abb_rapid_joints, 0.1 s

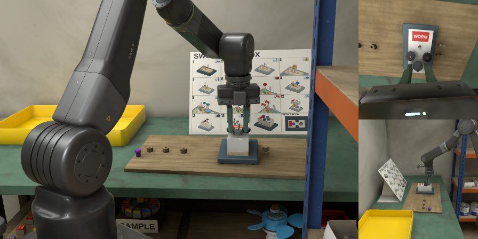R joints -5 43 77 0 60 -33, 607 -17 103, 0 0 -100, 62 -79 0, 31. Torso joints 440. Base. Camera -322 -582 467, 73 61 -30, 63 -77 -4
MoveAbsJ [-5.1,42.6,77.5,0.0,59.6,-33.1], vmax, fine, tool0;
g_MoveTo 30.7;
Set_torso [440.1];
Set_base [0.0,0.0,0.0];

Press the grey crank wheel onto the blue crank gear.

MoveAbsJ [-5.1,41.9,77.0,0.0,60.7,-33.1], vmax, fine, tool0;
Set_base [-0.1,0.1,0.0];
